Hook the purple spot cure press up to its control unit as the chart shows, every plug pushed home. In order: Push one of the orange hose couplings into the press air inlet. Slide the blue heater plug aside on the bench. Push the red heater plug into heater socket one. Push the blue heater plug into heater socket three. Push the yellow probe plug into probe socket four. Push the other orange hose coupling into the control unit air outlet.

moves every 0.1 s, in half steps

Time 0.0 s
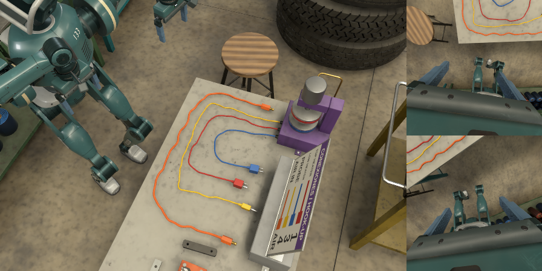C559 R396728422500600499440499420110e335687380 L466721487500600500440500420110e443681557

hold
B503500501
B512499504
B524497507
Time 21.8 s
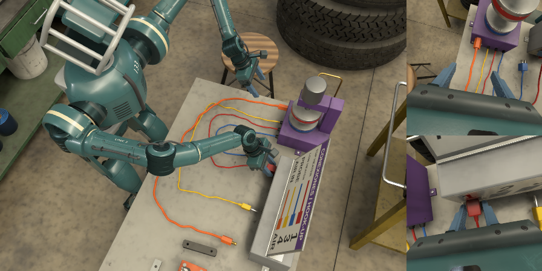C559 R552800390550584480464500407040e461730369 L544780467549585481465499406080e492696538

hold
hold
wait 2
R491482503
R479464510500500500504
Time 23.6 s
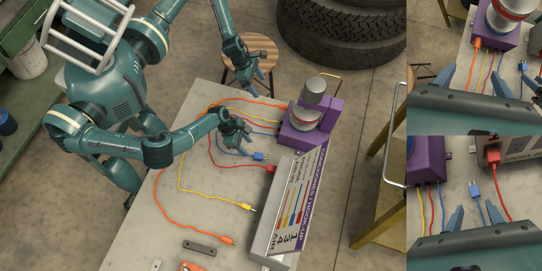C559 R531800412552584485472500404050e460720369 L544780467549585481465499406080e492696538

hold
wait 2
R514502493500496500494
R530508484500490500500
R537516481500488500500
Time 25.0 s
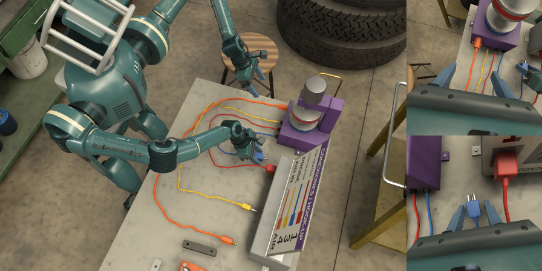C559 R543811408553584489481499402043e462732371 L544780467549585481465499406080e492696538

R500500500
R500500500500500500461
hold
hold
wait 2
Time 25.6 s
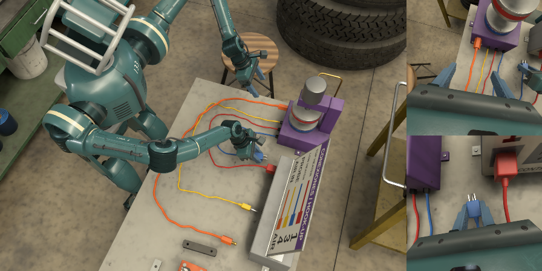C559 R543811408553584489481499402026e462732371 L544780467549585481465499406080e492696538

R499476502500506500500
R499450502500512500500
R498426499500520500500
R498416489500524500500
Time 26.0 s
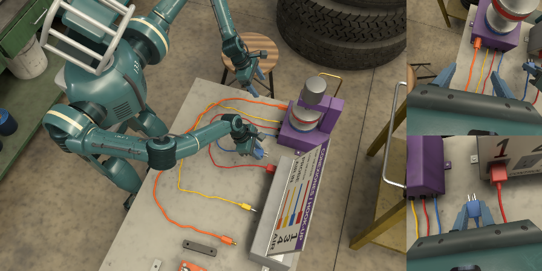C559 R543802408552584485472499404026e461726372 L544780467549585481465499406080e492696538

R489432459500518500500
R478462425500508500500
R472484405
R472496402
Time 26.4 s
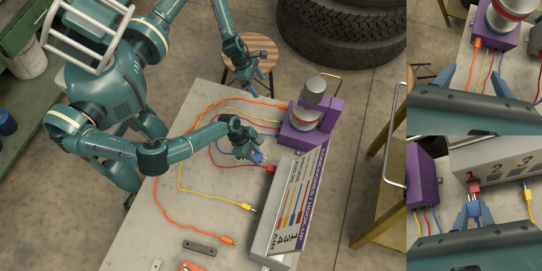C559 R539791394551584480465500407026e456718361 L544780467549585481465499406080e492696538

R472500402e459482432
R472502402
R475518411
R482534426500502500500
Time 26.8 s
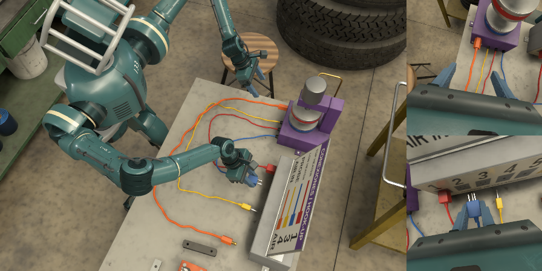C559 R533793373551584481465500407026e447716347 L544780467549585480465499406080e492696538

R493542457
R501540481
R503522495
R502506501
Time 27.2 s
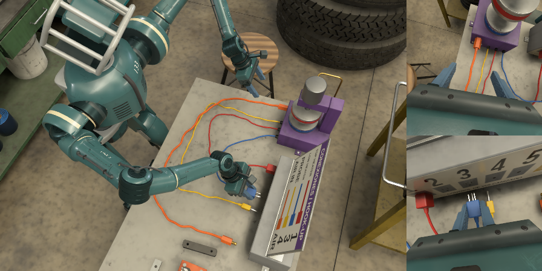C559 R532800367550584480464500407026e446720344 L544780467549585481465499406080e492696538

hold
hold
R500500500
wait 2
R512500496
R524500492502502501500
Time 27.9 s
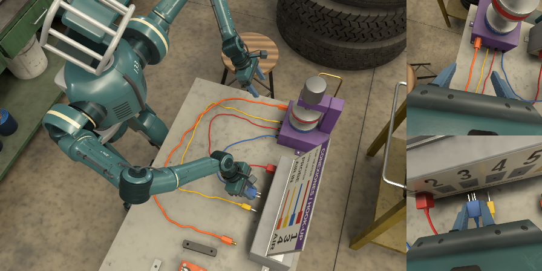C559 R533800367551584480464500407026e447721345 L544780467549585481465499406080e492696538

R524500492
R519500493
R516500494
R516500494
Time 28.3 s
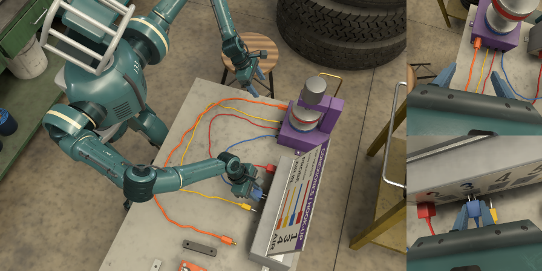C559 R538800365550584481463500407026e449723347 L544780467549585481465499406080e492696538

R520500492498500499500
R523500491
R524498489
R524498489
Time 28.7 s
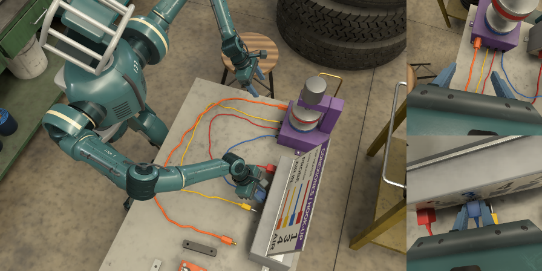C559 R541801364549585480463500407026e450725349 L544780467549585481465499406080e492696538

R523498491
hold
hold
R504498498
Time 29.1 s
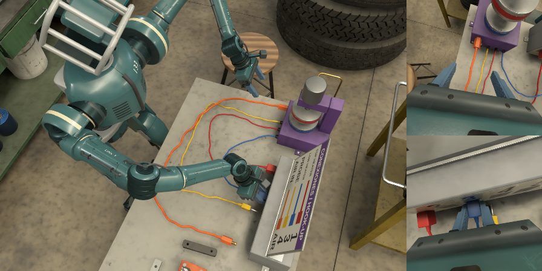C559 R542800364549585480463500407026e451726349 L544780467549585481465499406080e492696538

R497498501
R496498502
hold
hold
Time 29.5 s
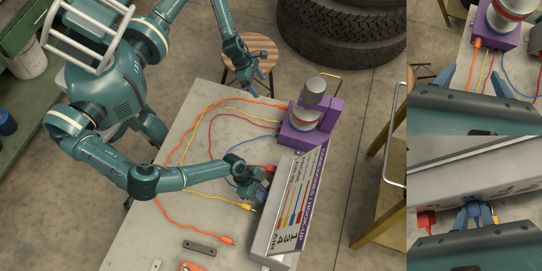C559 R542801364550584480463500407026e450725348 L544780467549585481465499406080e492696538

R499498502502500501520
R500498500
R500498500500500500500
R501500498
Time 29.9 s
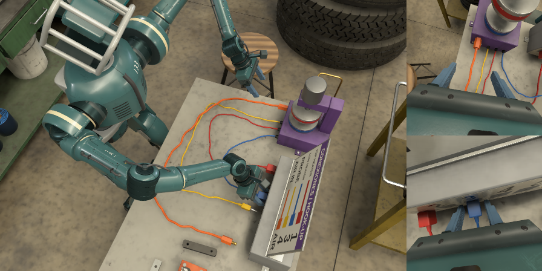C559 R542800364550584480463500407046e450725349 L544780467549585481465499406080e492696538

hold
hold
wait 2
R491486503
R480468508500500500504
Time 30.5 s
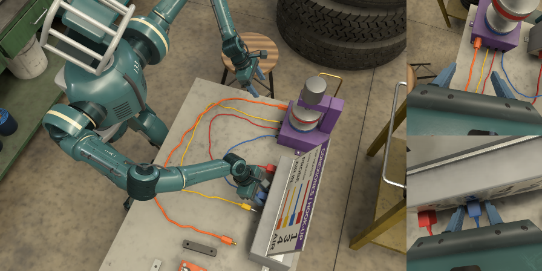C559 R541799364550584480463500407046e450724348 L544780467549585481465499406080e492696538

R464454510
R450454507500502500500
R433474499500506500500e464456471
R423502492500508500500
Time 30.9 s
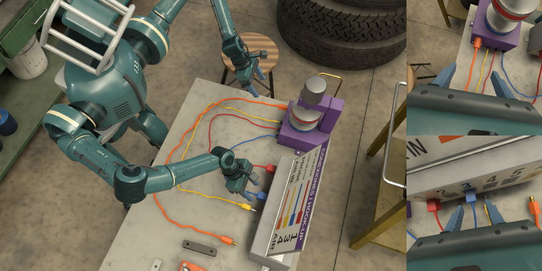C559 R530791365550584479461500408050e443715342 L544780467549585481465499406080e492696538

R432528490
R445542492
R461540493
R474528495
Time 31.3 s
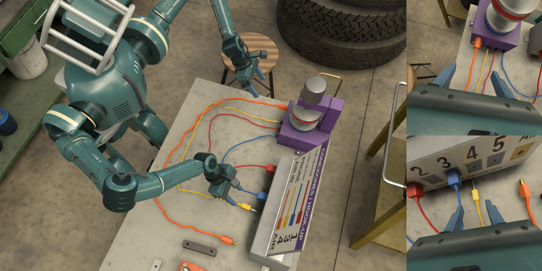C559 R518798363550584478459500409050e438715337 L544780467549585481465499406080e492696538

R487514498
hold
hold
hold
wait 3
